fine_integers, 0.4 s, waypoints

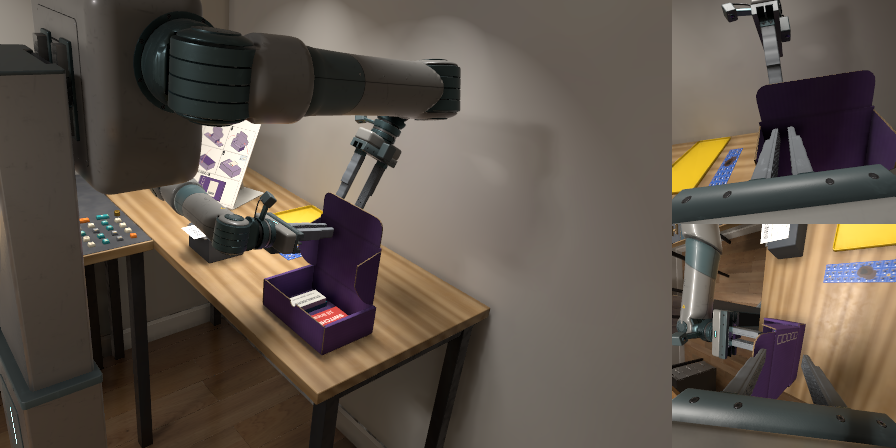R 582 8 258, -48 0 -88, 88 -1 -48, 66. L 510 8 195, 98 0 -19, 0 -100 0, 16. Base. Camera -283 -891 766, 62 67 -42, 76 -64 10
58235,806,25842,-19495,-19379,4994,6554,51011,811,19489,24230,-48,19953,1597,0,0,0

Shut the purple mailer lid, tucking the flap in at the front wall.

54262,752,24905,-19766,-19642,4563,6554,51264,677,19550,24237,-47,19944,1297,-14,-1,1
